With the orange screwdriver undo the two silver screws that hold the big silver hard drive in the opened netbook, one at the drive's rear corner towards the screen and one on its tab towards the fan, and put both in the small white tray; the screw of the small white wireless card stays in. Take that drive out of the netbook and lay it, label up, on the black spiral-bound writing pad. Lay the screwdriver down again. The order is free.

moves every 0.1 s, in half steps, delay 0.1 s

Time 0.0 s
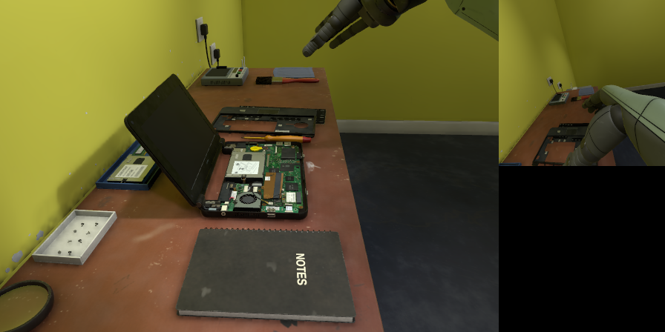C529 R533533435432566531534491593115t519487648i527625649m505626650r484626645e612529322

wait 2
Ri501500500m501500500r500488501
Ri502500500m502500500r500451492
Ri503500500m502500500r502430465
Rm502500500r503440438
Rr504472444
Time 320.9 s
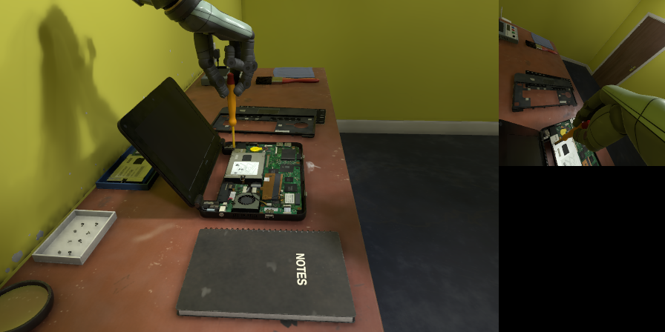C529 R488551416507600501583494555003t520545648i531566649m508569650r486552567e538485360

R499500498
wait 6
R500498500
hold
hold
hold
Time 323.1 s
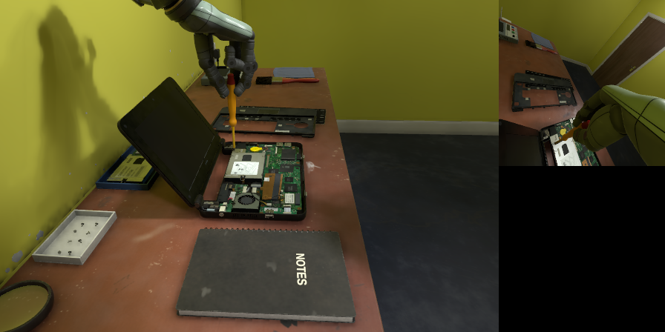C529 R488551416507600501583494555003t520545648i531566649m508569650r486552567e538485360

R500500500
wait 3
R500504500
R500506500
hold
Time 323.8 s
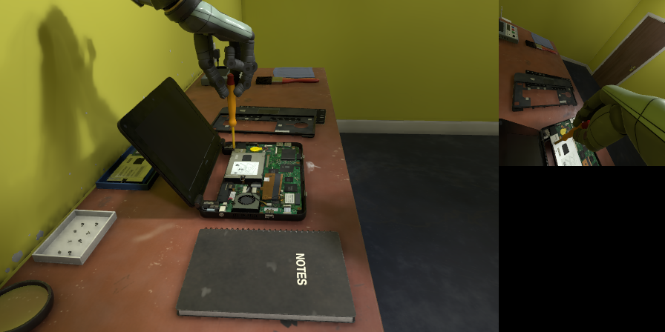C529 R488551416507600501584494555003t520545648i531566649m508569650r486552567e538485360

hold
hold
R502504499500488500500
R503504497500474500500
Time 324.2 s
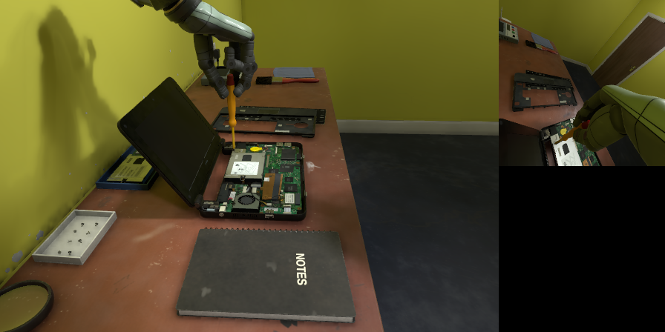C529 R488551416507600501583494556003t520545648i531566649m508569650r486552567e538485360

R503504497500458500500
R503506497500448500500
R503506497500444500500
R504506499500442500500
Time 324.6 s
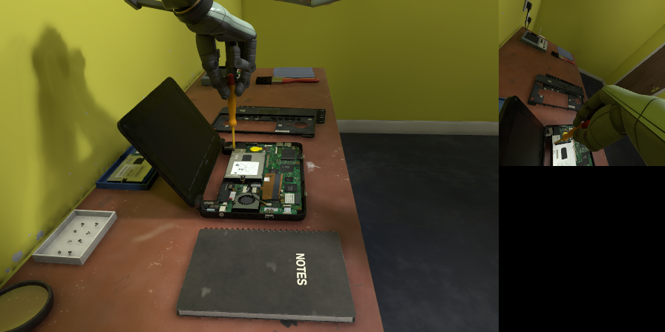C529 R488551416507600503561494579003t521545648i531566649m508569650r486552567e547495355

R506506498502440499500
R506506498500440500500
R506506498500442500500
R504506499501442502500
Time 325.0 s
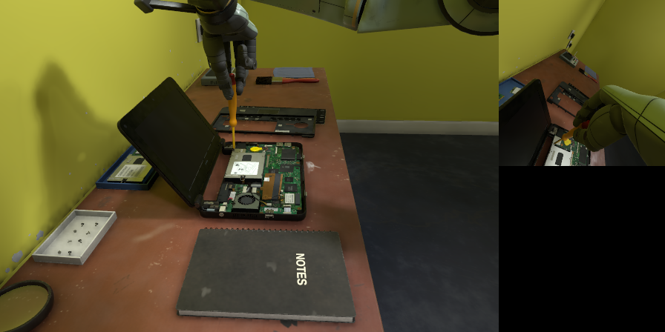C529 R489551416505600506520494598003t521545648i531566649m508569650r486552567e561505349

R504506499501440502500
R504506501500442500500
R504506501500442500500t499516494i497492497
R504506501500442500500
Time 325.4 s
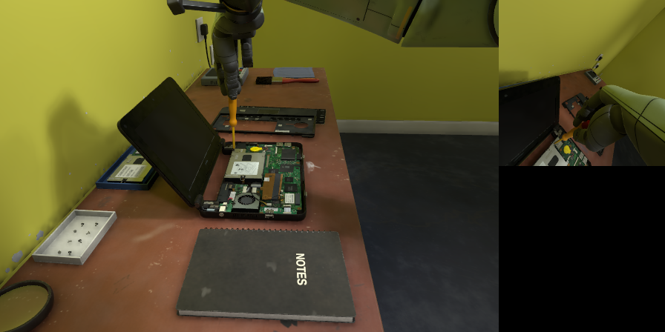C529 R489551416502600507477493597003t521545648i531566649m508569650r486552567e573511346

R504506501500442500500
R502506501498440501500
R502504501499440502500
R503506503501442502500
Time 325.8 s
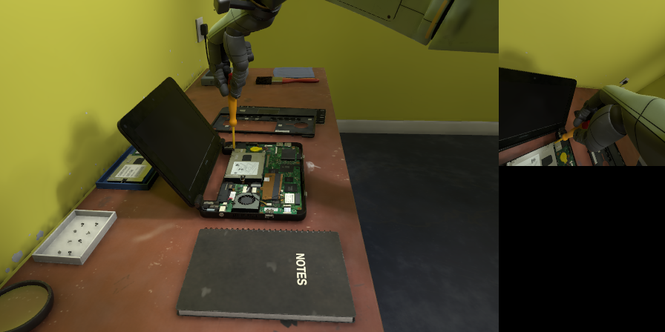C529 R489551417499600507437494578003t520545648i531566650m508569650r486552567e582514345

R503506503500442500500
R502506501498442501500
R502506501498442501500
R503504503498442501500
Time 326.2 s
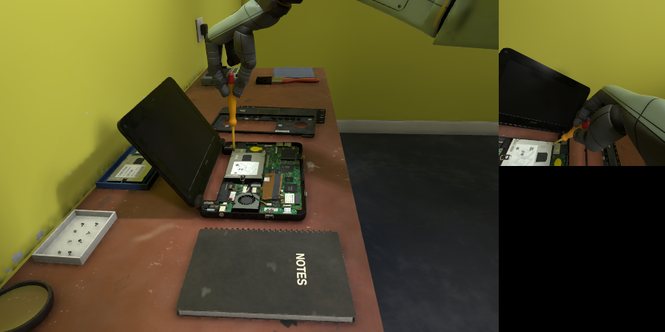C529 R490551417495600507410493544003t520545648i531566650m508569650r486552567e585514348

R501504504498442501500
R501506504500440500500
R501504502499440498500
R501504502498442499500
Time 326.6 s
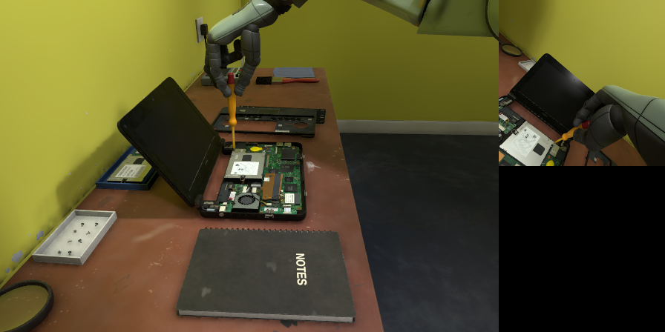C529 R490551418493600505400493501003t520545648i531566650m508569650r486552567e582511356

R499506502498442499500
R499504502498440499500
R499504502498440499500
R499504502498442501500
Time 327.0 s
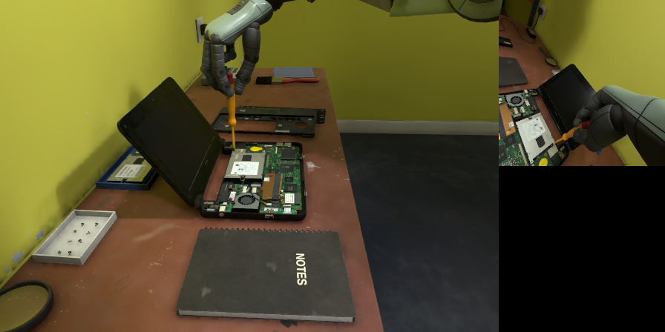C529 R489551418492600501409493458003t520545648i531566650m508569650r486552567e575505368

R499504502500442500500
R498504501499442498500
R498504501499442498500
R498504501499442498500
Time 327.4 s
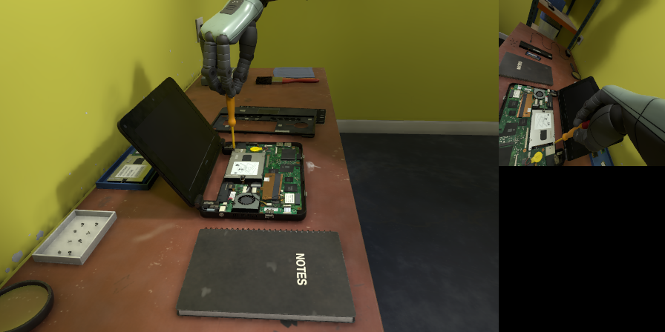C529 R489551419492600498435493424003t520545648i531566650m508569650r486552567e565495379

R498504499499452498500
R499504498499466498500
R502504499499482498500
hold
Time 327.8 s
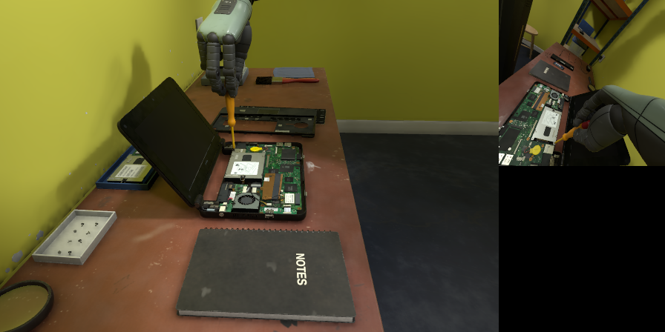C529 R488551419494600495462493408003t520545648i531566650m508569650r486552567e555482388

hold
R499498498
R499494498
R500492500500506500500
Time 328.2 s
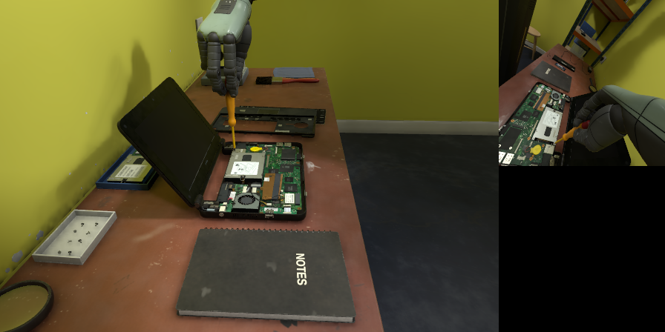C529 R489551418494600495463494407003t520545648i531566650m508569650r486552567e555481388

R502492499500514500500
R504492499500524500500
R504496499500536500500
R504498499500546500500
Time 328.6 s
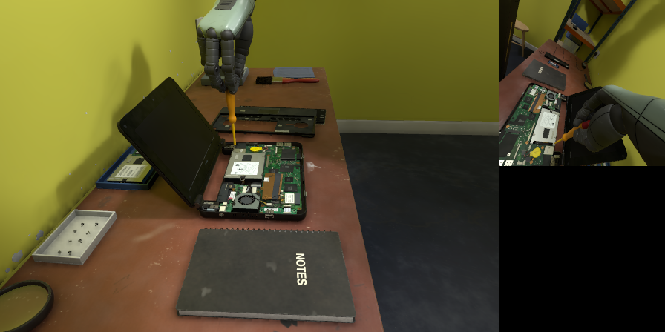C529 R489549419494600496450494414003t520545648i531566650m508569650r486552567e558486385

R504500499500552500500
R504500499501556502500
R503500497501556502500
R503502497500556500500
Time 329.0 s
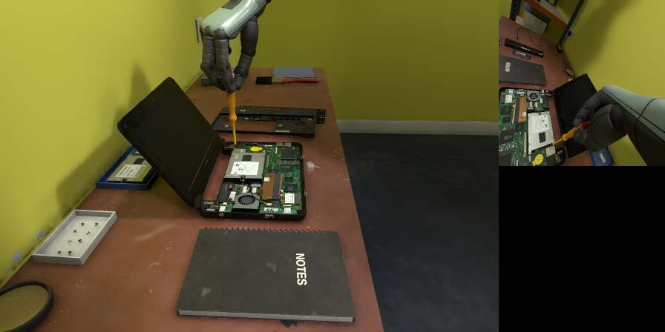C529 R489549418493600499420494441003t520545648i531566650m508569650r486552567e568498376

R501502498500556500500
R501500496501556502500
R501500496501556502500
R503500495500554500500
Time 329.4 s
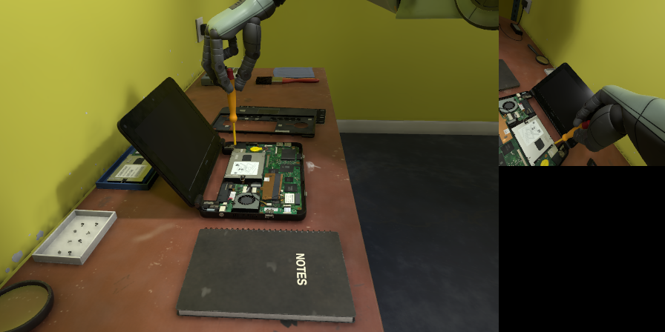C529 R490549418493600502402493480003t520545648i531566650m508569650r486552567e577507365

R501502496502554499500
R501502496502556499500
R501500496502556499500
R499500496502556499500
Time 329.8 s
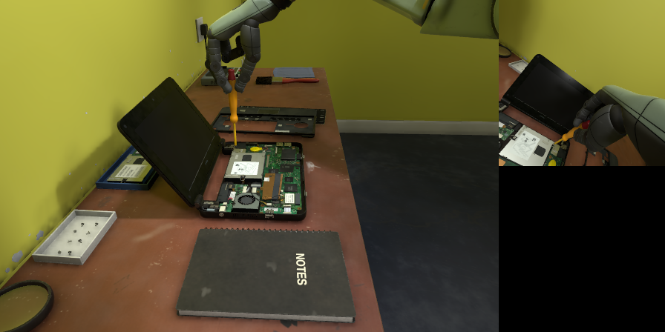C529 R490549417494600504403494522003t520545648i531566650m508569650r486552567e582512354

R499500496500556500500
R499502496500556500500
R497502497502556499500
R497502495502556499500
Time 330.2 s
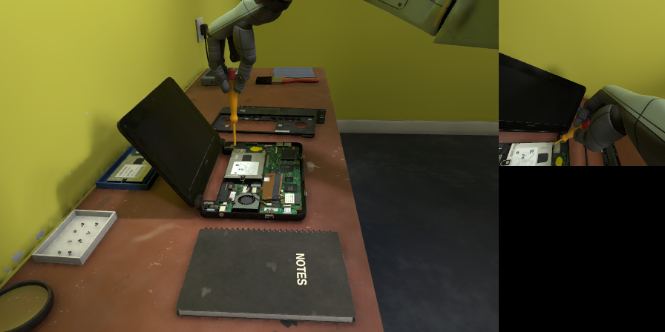C529 R490549417496600506421493561003t520545648i531566650m508569650r486552567e585514347

R497500497502556499500
R497500497501556498500
R497500497499556498500
R495502497499556498500
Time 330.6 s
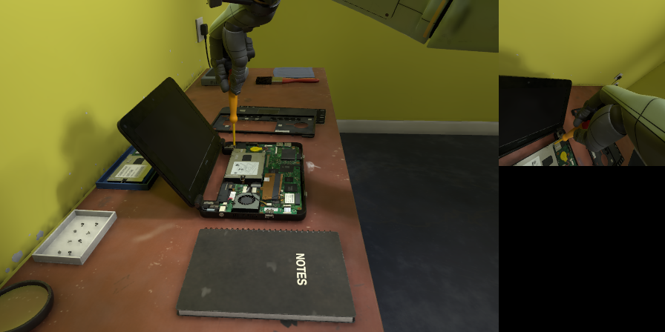C529 R490549416499600508454493589003t520545648i531566650m508569650r486552567e581513345

R495500497499556498500
R495500497499556498500
R496500499499556498500
R496500499499556498500t499515494i498493497
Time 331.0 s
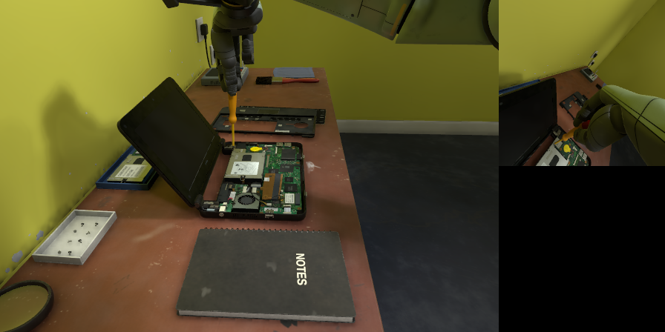C529 R489549416502600507495493600003t520545648i531566650m508569650r486552567e572510346

R496500499499556498500
R496500501499556498500
R496500501499554498500
R496500499499548498500
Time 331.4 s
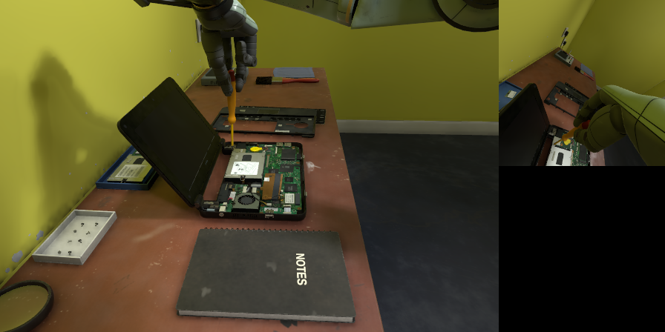C529 R488549416505600506537493593003t520545648i531566649m508569650r486552567e559504349

R498500501499542498500
R500502500498530499500
R500502500498518499500
hold
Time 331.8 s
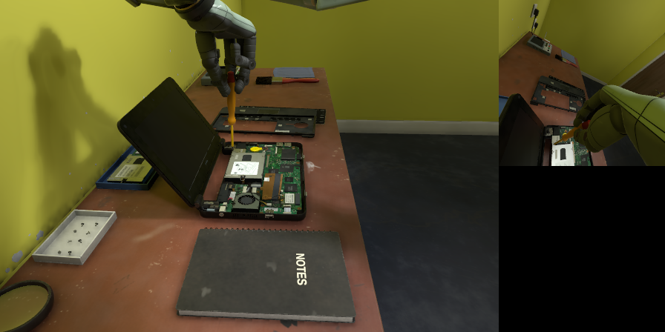C529 R488550415507600503561493579003t520545648i531566649m508569650r486552567e549497353

hold
hold
R503504503
R503506505
R503504503
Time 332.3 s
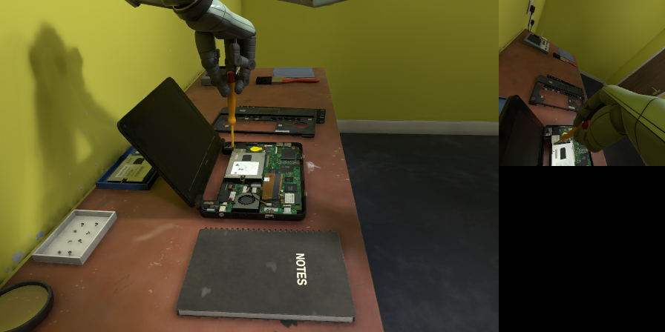C529 R488550416507600503563493578003t520545648i531566649m508569650r486552567e548495354

hold
hold
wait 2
R500504500
R500508500
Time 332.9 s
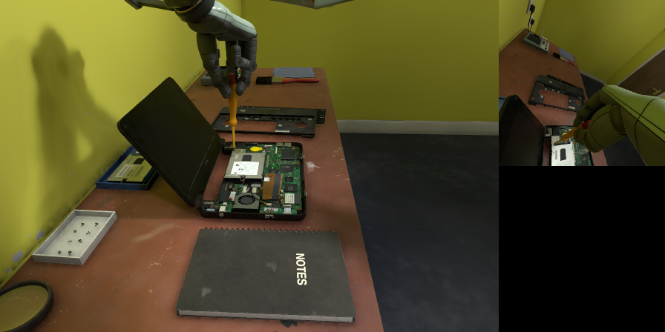C529 R488551416507600503563493578003t520545648i531566649m508569650r486552567e548496354

hold
hold
hold
R502504499500488500500
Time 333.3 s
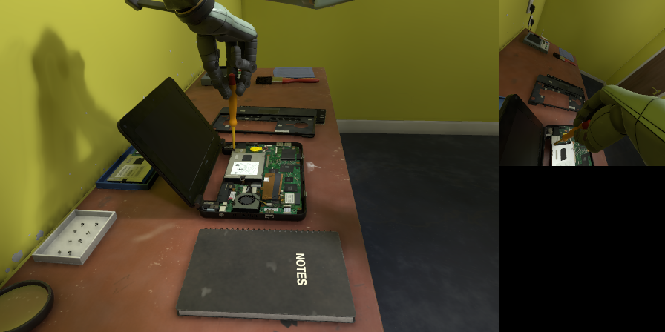C529 R488551416507600503563493578003t519545648i531566649m508569650r486552567e548495354

R502504499500472500500
R504504499500458500500
R504504499501446502500
R504504499501440502500
